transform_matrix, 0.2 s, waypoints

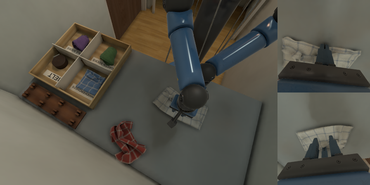R 452 64 116, -7 0 -100, 2 -100 0, 33. L 326 79 17, 12 0 -99, 3 100 0, 2. Base. Camera 664 9 731, -30 -22 -93, -50 86 -4
right matrix: 0.997 0.018 -0.070 0.452 0.018 -1.000 0.000 0.064 -0.070 -0.001 -0.998 0.116; gripper: 0.033
left matrix: -0.992 0.029 0.119 0.326 0.029 1.000 -0.004 0.079 -0.119 0.000 -0.993 0.017; gripper: 0.002
base: 0.000 0.000 0.000

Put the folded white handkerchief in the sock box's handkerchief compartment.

right matrix: 0.997 0.018 -0.070 0.452 0.018 -1.000 0.000 0.064 -0.070 -0.001 -0.998 0.106
left matrix: -0.992 0.029 0.119 0.326 0.029 1.000 -0.004 0.080 -0.119 0.000 -0.993 0.018; gripper: 0.000
